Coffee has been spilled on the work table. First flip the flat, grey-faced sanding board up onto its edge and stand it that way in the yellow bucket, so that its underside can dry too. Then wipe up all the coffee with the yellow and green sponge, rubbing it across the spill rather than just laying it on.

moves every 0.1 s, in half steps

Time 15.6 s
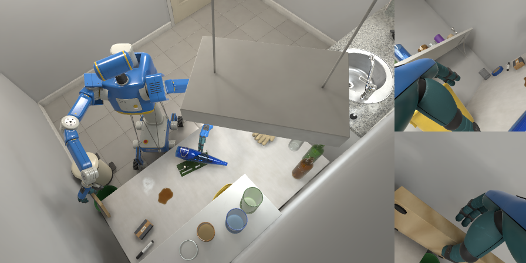C563 R310873327500600500424500435050t516515625i521579625m504579625e288812417 L480867403485578439519563576096t515512623i521394624m504394625e477873525

hold
R499498502
Rt500512500i500488500m500488500
R502498501500498500500
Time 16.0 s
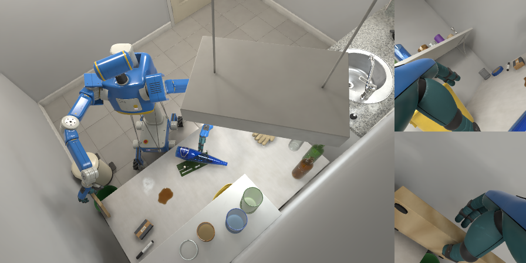C563 R310873327500600500424500435045t515517625i521577625m504577625e288812417 L480867404485578439519563576096t515512623i521394624m504394625e477873525

R502498501500496500500t500498500i500488500m500488500
R503500499500494500500i500488500m500488500
R503500499500494500500t500505499i500498500m500500499
R503500499500494500500t501523495i499494497m500499498
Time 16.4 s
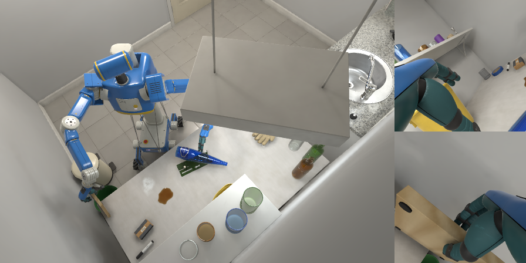C563 R311874326500600500427500432027t515521624i521563625m504564625e289812417 L480867404485578439519563576096t515512623i521394624m504394625e477873525

R504500500500494500500t503536490i499488494m500496497
R503500499498494499500t504536485i499482492m500491496
Ri499479491m500490496
Rt504529487i499477491m501489496
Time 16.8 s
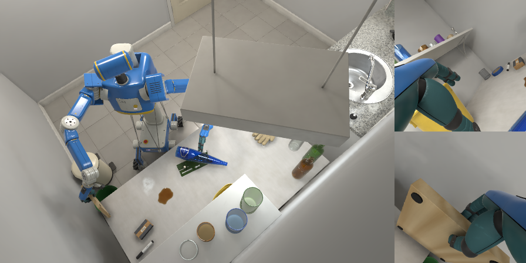C563 R312874326500600499429499429013t515534622i519562624m504563623e288812417 L479867404485578439519563576096t515512623i521394624m504394625e477873525

R501498503m501489496
Rt504530486
Ri503478490
hold
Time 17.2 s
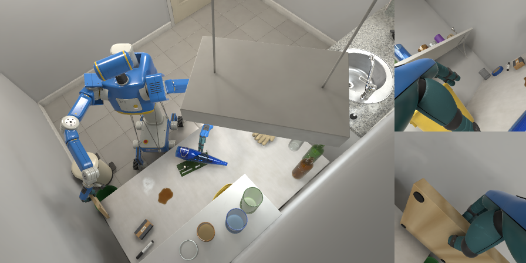C563 R312874326500600499429499429013t515533623i517561624m504561623e288812417 L480867404485578439519563576096t515512623i521394624m504394625e477873525

R495496502
R497490503
R496478505500498500500
R494464508
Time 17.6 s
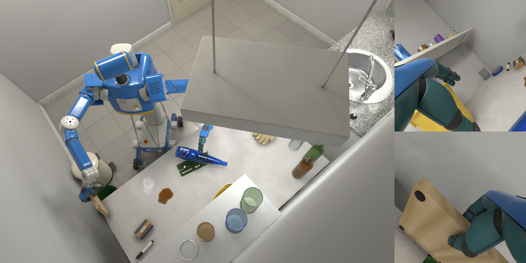C563 R312873326500600500430500429012t515533623i517561624m504561623e288811417 L480867403485578439519563576096t515512623i521394624m504394625e477873525

R489446515495496502500
R483436523491492505500
R477422531486488507500
R471412540483486508500
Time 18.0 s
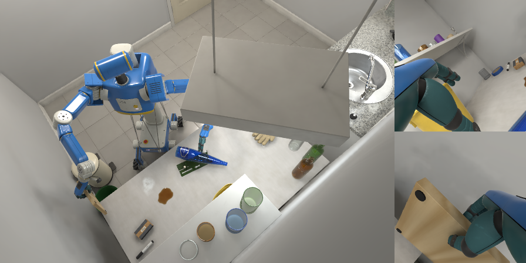C563 R308861330497600493434493425012t515534623i517561624m504561623e281803421 L480867403485578439519563576096t515512623i521394624m504394625e477873525

R465406550481484509500
R457402558477482512500
R452402564475478513500
R448400569473476516500t503531485i503477490m500492497
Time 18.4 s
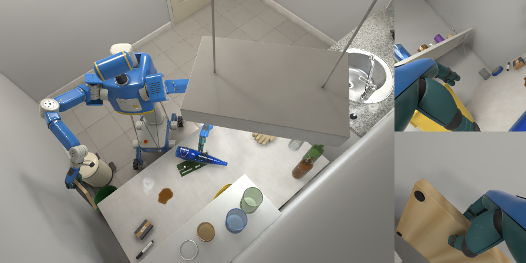C563 R301845338492597479444478420012t515534623i517561624m504561623e266791434 L480867403485578439519563576096t515512623i521394624m504394625e477873525

R445402574473474516500e414460595
R445402574471474516500e416472601
R445406574471476516500e418488601
R448410569471476516500t503529486m500490495e422504597
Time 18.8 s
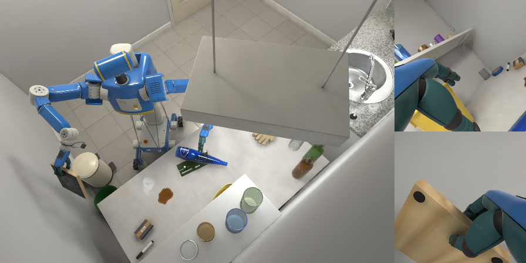C563 R290827351487590458462457418012t514535622i519562625m504562625e249785454 L479867404485578439519563576096t515512623i521394624m504394625e477873525

R453418562474478515500
R459428554477480512500
R466438546481484509500
R472448538483488508500
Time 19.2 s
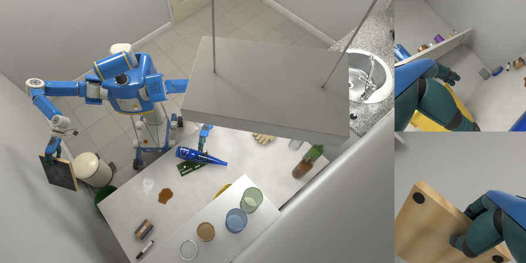C563 R281811362487580442479440423012t513535622i519562625m503562625e236789470 L479867404485578439519563576096t515512623i521394624m504394625e477873525

R478460530489492506500
R484472521491494505500
R492480514494496504500
R496488509
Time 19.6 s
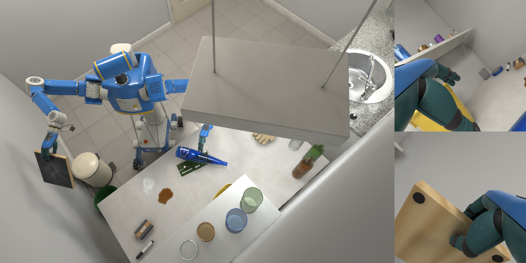C563 R279807365486577437484436425012t513535622i519562625m503562625e232792476 L479867403485578439519563576096t515512623i521394624m504394625e477873525

hold
hold
Rt505528487i501476489m501489494
hold
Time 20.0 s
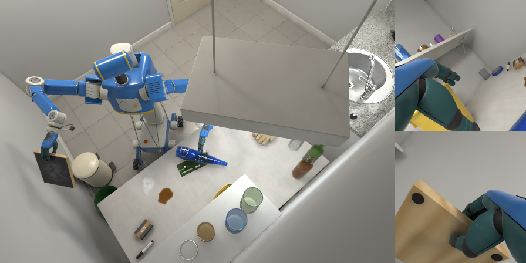C563 R279807365486577437484436425012t514535622i523561625m504563625e232793476 L479867403485578439519563576096t515512623i521394624m504394625e477873525

Ri499478489m501488494
R500494504i495482492
Ri497481491m500486493
R500492504t508529487i502477489m500488494
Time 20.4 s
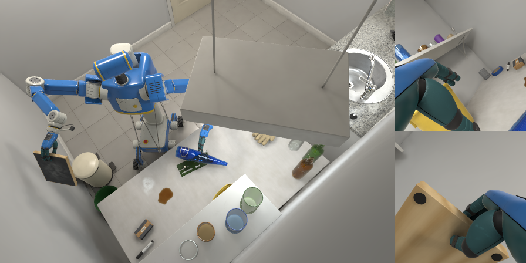C563 R279807365486577437484436425012t512535622i519561625m504563624e232792476 L479867403485578439519563576096t515512623i521394624m504394625e477873525

hold
hold
R500490504i504475488m501491496 L498492504
R500478504e501480503 L498480504e500484500
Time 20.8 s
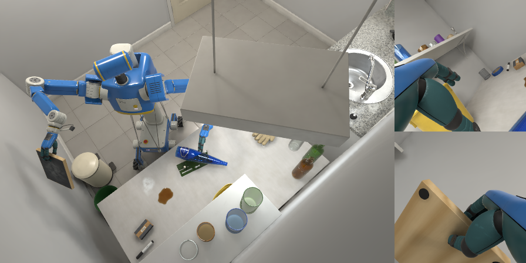C563 R279806365486577437484436425012t516534623i520561625m503560623e232792476 L479866403485578439519563576096t515512623i521394624m504394625e477873525

R500464504e501466503 L501466503e500470500
R502458505t503530486i498479490e499460502 L501460503e498464499
R501470507e498474499 L500472504e500474500
hold
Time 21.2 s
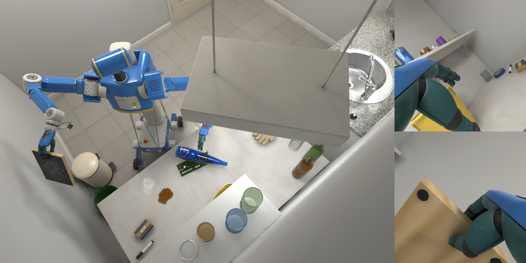C563 R279801366487577437484436425012t514534622i517561624m503562624e232786476 L479861403485578439519563576096t515512623i521394624m504394625e477867525

Ri502476489
hold
hold
R500492504i496481491m501489495
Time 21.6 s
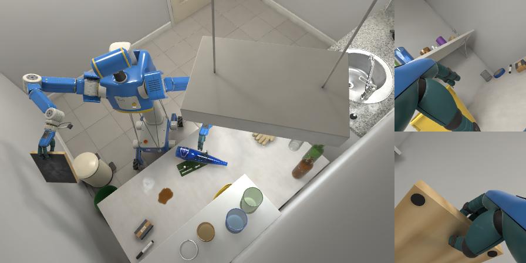C563 R279801365486577437484436425013t514533622i525559624m503563625e232786476 L479861403485578439519563576096t515512623i521394624m504394625e477866525

hold
B502502505
Rt506529487i500478490 B505506514
B509512524
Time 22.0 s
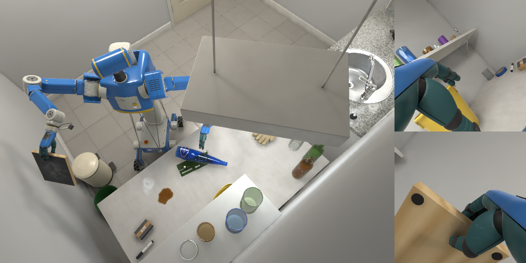C563 R283801363488577437485436425013t514534622i523560624m504562624e234786473 L483860406487578439518563576096t515512623i521394624m504394625e478866526

B512517535
Rt506530486i496481491 B515522545
L510504502499500502500 B518526555
B521530562
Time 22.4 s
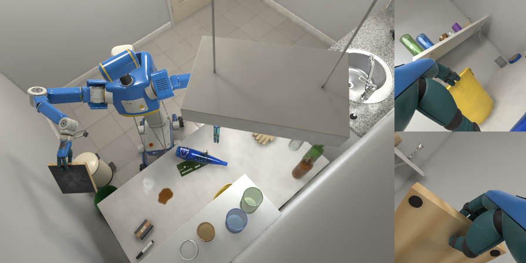C563 R314801347497577436496436423013t513533623i524559624m504563625e248786453 L506860417495578438507563578096t515512623i521394624m504394625e484867535

B524533570
Rt508530486m501488494 B525536576
B526538579
B527541583
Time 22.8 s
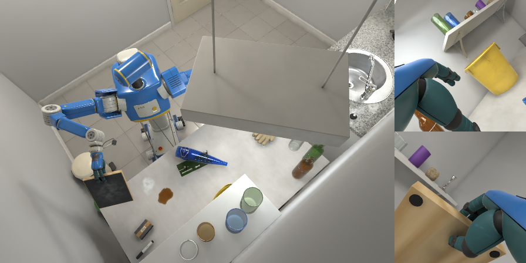C563 R366801332511577437512436424013t514533623i524559624m505563624e278786422 L538860442509578438490563577096t515512623i521394624m504394625e490867552

B528541585
B527541585
B526539581
L498494505 B525538578
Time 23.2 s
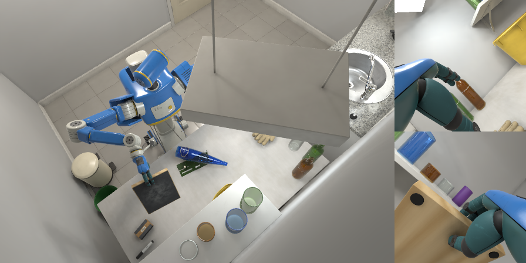C563 R420801329524577441528436429013t515533623i525559624m505562624e319786395 L565861473521578441474563573096t515512623i521394624m504394625e494867573

Rt508531486i495480490m500488494 B524535574
B522531567
B520527559
Ri504477489m500492496 B518524551
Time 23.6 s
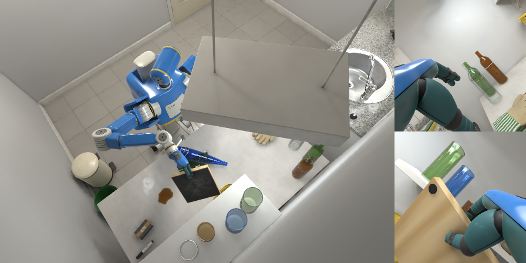C563 R473801338536577447543436436011t521533623i516561624m504558622e356786381 L584861509533578447458563566096t515512623i521394624m504394625e493867589

Rt500531486m500495498 B514520542
B510515531
B507510520
Rt498530486 B504504510
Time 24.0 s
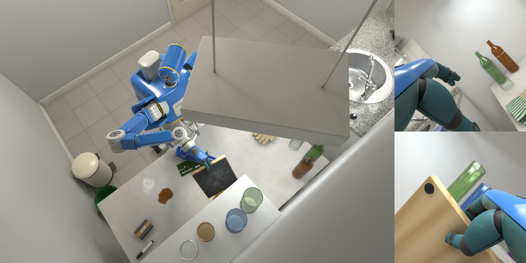C563 R492800344540577450548436440012t520533623i519561624m504558623e375786377 L589861523537578449453563562096t515512623i521394624m504394625e492867598

hold
hold
hold
hold
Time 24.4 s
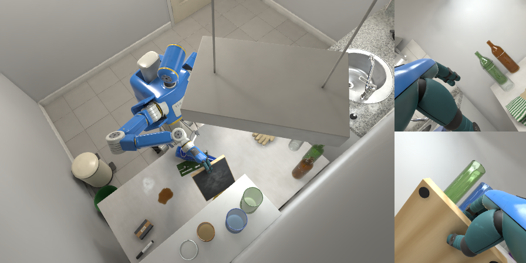C563 R491801343540577450548436440012t517533623i520561624m503560623e376786377 L588860523538578450453563562096t515512623i521394624m504394625e492866598

hold
R504496500
R504498491
R510502478497500497500t500530486m501492496
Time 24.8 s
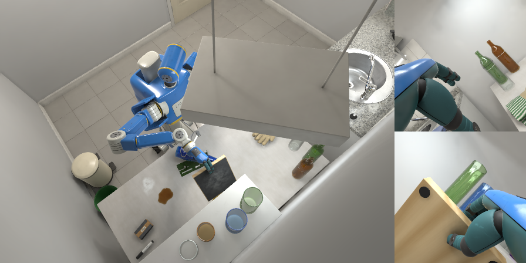C563 R493801342540577450548436440012t517534623i520561624m503560623e377786377 L588861524538578450453563562096t515512623i521394624m504394625e492867598

R518504469495500496500
R526514461493500495500
R530524457
R531538455495500496500
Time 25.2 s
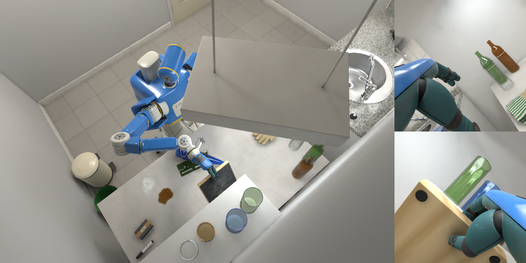C563 R499806334542575448547433442013t514534623i520561624m504562624e382786375 L588861523538578450453563562096t515512623i521394624m504394625e492867598

R531548455
R529562460
R524572465500500500500e540510485
R524580467503502503500
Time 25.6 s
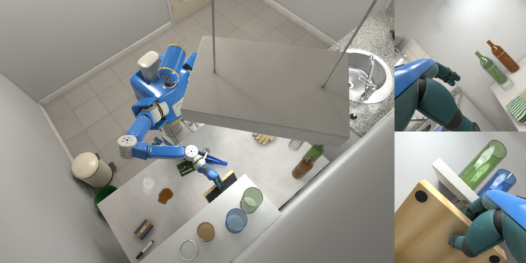C563 R505820325542575448547433442013t514534623i520561624m504562624e389789371 L588860523538578450453563562096t515512623i521394624m504394625e492867598

R523580469508500506500
R526580466511500509500
R529574460515500511500
R533568455518500514500
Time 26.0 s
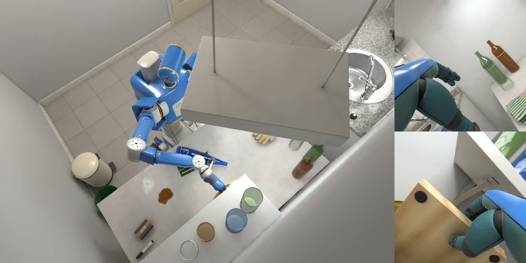C563 R511837318536582455551443436013t514534623i520561624m504562624e399791368 L588860523538578450453563562096t515512623i521394624m504394625e492867598

R535562454520500515500
R535558454521500516500
R532556457521500516500
R529552465520500515500
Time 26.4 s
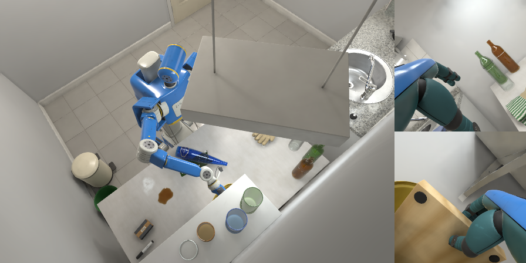C563 R517849310526590467556457429013t513534623i520561624m504562624e413794367 L588861523538578450453563562096t515512623i521394624m504394625e492867598

R524554471518500513500t505529486m500489495e571518503
R519550478515500511500
R510548483511500509500
R508542488509500509500
